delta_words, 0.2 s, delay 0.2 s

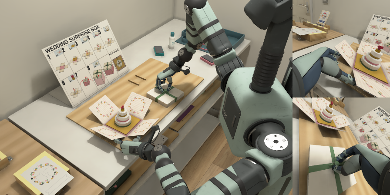R 94 834 1116, 0 98 -20, -100 0 -4, 14, tips 13 19 104, 20 44 105, 6 47 104, -8 34 52. L -67 840 791, -18 46 87, 98 0 20, 60, tips 13 11 103, 13 -88 104, 5 -37 63, -9 -34 56. Base. Camera 880, 1 62 78, 100 -1 0

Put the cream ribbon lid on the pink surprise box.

R up 15 away 1 tipaway 0 close 14t501523493i498489496m499490496r500500497 L left 1 away 1 open 1t500501501i500499500r500500499 B500500500
